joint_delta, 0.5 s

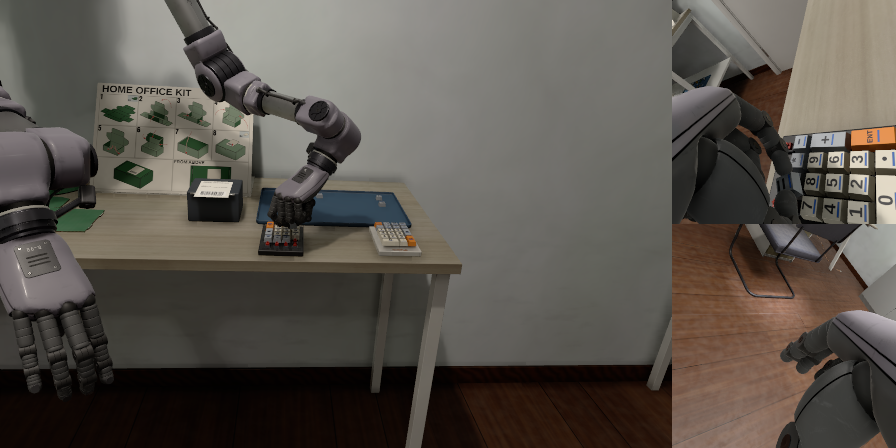R joints 22 -13 63 -16 -49 8, 611 -158 93, 0 0 -100, 100 0 0, 96, tips 15 -12 123, 26 105 124, 5 106 125, -16 106 122, -40 102 103. L joints 10 23 75 59 -94 -102, 395 347 48, 1 0 -100, 12 99 0, 4, tips 15 -31 108, 22 -57 110, 5 -43 70, -11 -40 63, -27 -38 57. Torso joints 612. Base. Camera 1139 -298 460, -64 67 -38, 70 71 6

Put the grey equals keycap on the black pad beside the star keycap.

R500500500501500500500 L576397407335388297496t500498499i500503499m500500501r500500500l500500500 B500500500
